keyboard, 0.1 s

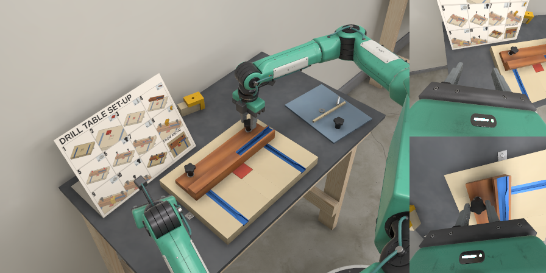R 78 1098 1117, 0 100 0, 65 0 -76, 36. L -219 994 707, -30 67 68, 92 2 38, 70. Base. Camera 2013, -5 72 69, 100 7 0

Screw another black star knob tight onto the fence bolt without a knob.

R> q6 x10
